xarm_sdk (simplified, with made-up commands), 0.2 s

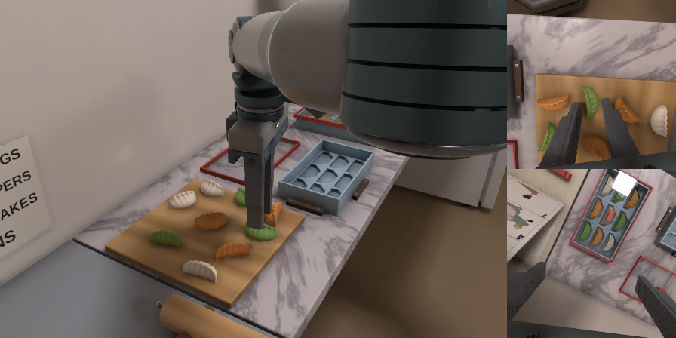R 611 -409 225, 0 0 -100, 0 100 0, 128. L 636 85 59, 0 0 -100, 13 99 0, 30. Camera 533 654 473, 17 -85 -50, -98 -20 0
right.set_servo_cartesian([611.1, -408.8, 224.7, 180.0, -0.1, -180.0])
right.set_gripper_position(850)
left.set_servo_cartesian([635.6, 85.0, 58.7, -179.9, -0.1, 172.3])
left.set_gripper_position(196)

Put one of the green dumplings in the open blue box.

right.set_servo_cartesian([610.9, -408.9, 224.8, 180.0, -0.1, -180.0])
left.set_servo_cartesian([635.9, 85.3, 53.3, -179.8, -0.1, 172.3])
